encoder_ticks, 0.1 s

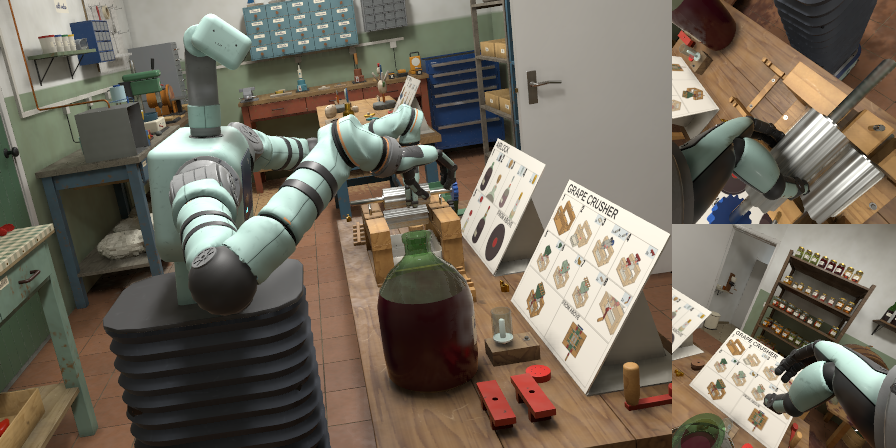R joints 15 78 16 133 91 -68 67, 447 -270 1123, 31 40 -86, 92 8 37, 26, tips 13 20 105, 20 59 105, 5 58 106. L joints 48 62 -26 96 124 -134 -7, 474 373 950, -1 59 -81, 0 81 59, 47, tips 13 -8 104, 20 -68 105, 5 -68 105. Torso joints 245. Base. Camera 274 -1403 1409, 0 96 -27, 99 -4 -15
2220,2934,2234,3562,3086,1277,2810,26,13,20,105,20,59,105,5,58,106,2597,2756,1752,3136,3459,522,1963,47,13,-8,104,20,-68,105,5,-68,105,245,0,0,2048

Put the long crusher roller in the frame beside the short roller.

2219,2933,2235,3562,3086,1277,2809,26,13,20,104,20,59,105,5,58,106,2591,2759,1748,3124,3442,516,1948,33,16,-45,95,18,-48,101,4,-49,100,245,0,0,2048
